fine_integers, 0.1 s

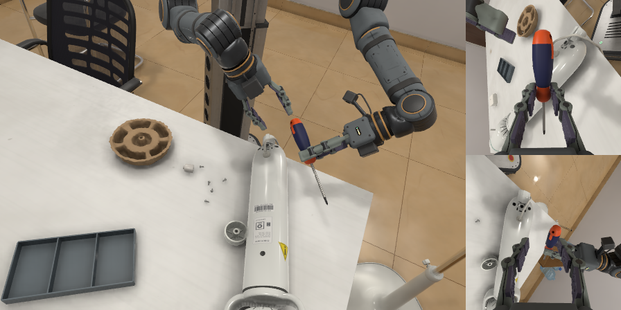R 444 -108 224, 15 57 -81, 7 81 58, 55. L 527 -38 159, -26 -70 -66, -29 71 -64, 27. Camera 916 -405 683, -61 27 -74, 32 95 9
44371,-10826,22379,1683,28704,9125,5501,52746,-3811,15923,2432,-25659,10474,2651

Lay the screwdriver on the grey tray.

45092,-8426,22087,3917,28594,11042,5502,52739,-3835,15947,2434,-25646,10470,0
